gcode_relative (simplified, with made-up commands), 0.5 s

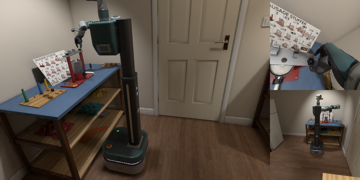R 534 -330 1082, 3 2 -100, 92 -39 2, 25, tips 15 19 124, 15 75 125, 6 43 74, -10 40 66, -21 39 59. Base. Camera -495 1119 1349, 28 -86 -43, -96 -27 -7

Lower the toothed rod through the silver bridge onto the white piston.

G91 G1 X0.0 Y0.0 Z0.0 A0.0 B0.0 C0.0 S87.5
M100 (thumb) 0.1 -29.0 -0.5
M100 (index) 4.5 28.6 -0.4
M100 (middle) -2.0 51.0 51.5
